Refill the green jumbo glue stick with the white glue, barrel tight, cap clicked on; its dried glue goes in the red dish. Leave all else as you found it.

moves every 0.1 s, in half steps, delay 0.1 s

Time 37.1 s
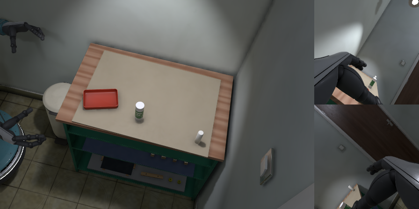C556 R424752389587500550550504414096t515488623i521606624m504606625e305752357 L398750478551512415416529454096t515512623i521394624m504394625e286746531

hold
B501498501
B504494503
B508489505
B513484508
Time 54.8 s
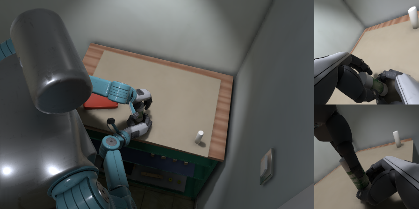C556 R513793428498541591600500503028t515526624i522567625m504569625e504756315 L514780429500600500424500435045t515485624i525426625m507425625e431748448

R506500500500468500500 L500500500500592500500i499498500
R506500500500464500500 L500500500498598501500
R506500500500464500500 L499500498498598501500
R506500500500466500500 L500500500497598499500
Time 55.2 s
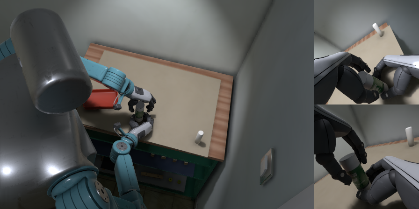C556 R513793428476541588596500526027t515526624i522567625m504569625e514752312 L513780428499600501400499496048t515485624i524422625m506422625e425736463

R507500502500466500500 L501498502497598499500
R505500503500466500500 L501498502497598499500
R507500502500466500500 L501498502498600501500
R505500503500466500500 L501498502500600500500
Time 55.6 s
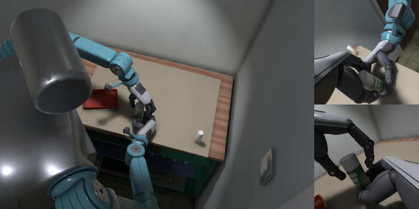C556 R513793428457541580588500547027t515526624i522567625m504569625e520749311 L513780428500600501418499557048t515485624i524422625m506422625e429727470

R505500503500466500500 L502498499499596498500t500497500i500503500m500502500
R505500503500470500500 L501500497498586501500t500495500i500505500m500504500
R503502501500476500500 L500500500498570501500m500504500
R500502500500486500500 L500498500500540500500t500496500i500505500m500504500
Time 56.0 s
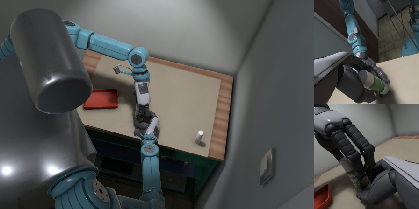C556 R514793428438542566573500568027t515526624i522567625m504569625e521748313 L513780428500600500479500598042t515482624i524425625m506424625e445724467

R500500500 L500500500500514500500t500496500i500505500m500504500
Lm500504500
Rt504532488m501488496 L500500500t500497500i500505500m500504500
Lt500497500i500505500m500504500
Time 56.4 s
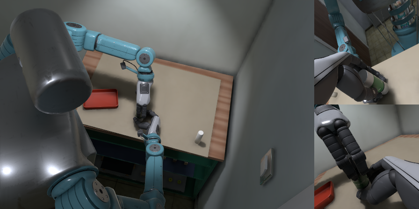C556 R514793428435542564570500571027t515526624i522567625m504569625e521748313 L513780428500600500491500600033t515478624i524430625m506429625e446724467

Lt500501500i500502500m500504500
Li500499500m500504500
Lm500501500
L500500500500498500500t501489498i499506499m500503499
R497500499500508500500 L500500500500478500500t502478495i498512497m500508497
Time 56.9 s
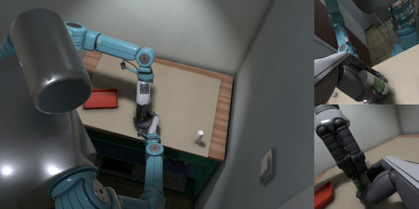C556 R514793428435542564570500571028t515526624i522567625m505569625e521748313 L513779428500600500490500600032t515479624i524431626m506432625e446724467

R497500499500518500500 L501502502502452499500m500509497
R496500499502526499500 L500502500502426499500t503477494i498512497m499510496
R495500497503530501500 L500500500500410500500t503476493i498513496m499511496
R492500496501534502500e506496500 L500500500498404501500t504473491i498514496m499512495
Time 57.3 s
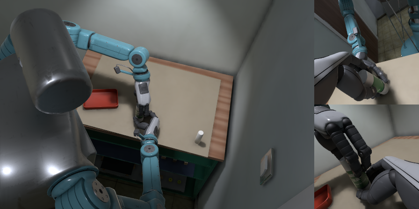C556 R514793428445541573580500560027t515526624i522567625m505569625e522748312 L513780428500600501451499587027t514476624i524433625m506433625e435725470

R493500498500534500500 L500502500500402500500t504470490i498516495m500513495
R493500498499534498500 L500502500500400500500t504469489i498517495m500514494
R493500498500534500500 L500500500499400498500
R494500500500534500500 L502500499499400498500
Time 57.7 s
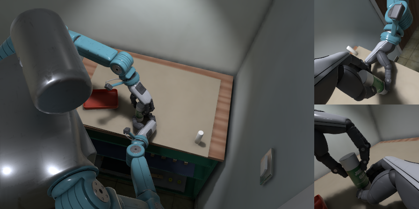C556 R513793427463541583591500541027t516526624i522568625m505569625e521748312 L513779428499600501409499542027t514475624i524434625m506434625e427728469

R494500500500534500500 L503500501500400500500
R492500501500536500500 L501500502500400500500
R492500501500534500500 L501498502500400500500
R494500500500530500500 L500496500501410502500t506469488
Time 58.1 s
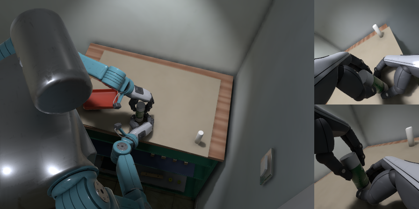C556 R513793427488541590599500513027t516526624i522568625m505569625e509754315 L513779429500600499408500462027t513475624i524434625m506434625e429744454

R494500502500526500500 L500494500503426501500
R496500501500516500500 L500496500503454501500
L499500498501482502500
L499502498501496502500
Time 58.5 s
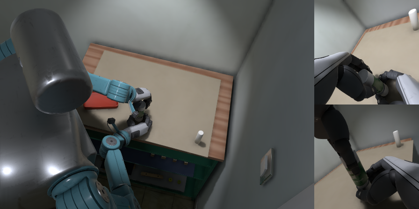C556 R513793428501542591600501498027t516526624i522568625m505569625e503756318 L513778429501600500434500425026t514475624i524434626m506434625e435749445

L500502500t505470490m499513495
L500498500t504478494i498512496m499510497
L500466500499514498500m500509497
L498424501499528496500e505474539
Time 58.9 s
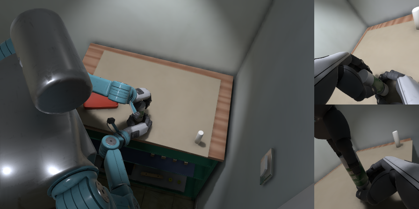C556 R513793428501542591600500498027t516526624i522567625m505569625e503756318 L513778429500600500434500425027t515475624i524434626m506434625e435749445

L502408506499536496500e508464548
L510416511499538496500t504474492i497513496m500510496e511464545
R500500500500502500500 L533450523497538497500t504471490i497515495m499512495e509468539
L560488539497536499500t504468488i497517494m499513494e511470532
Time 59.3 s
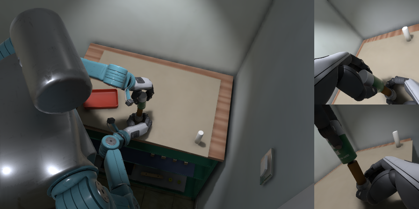C556 R513793428501542591600500498027t516526624i522567625m505569625e503756318 L515760430503600499416502446027t515476624i524434625m506434625e437741455

L579520553500538500500
L589540558500542500500
L574566549499540498500
L546590531499536498500
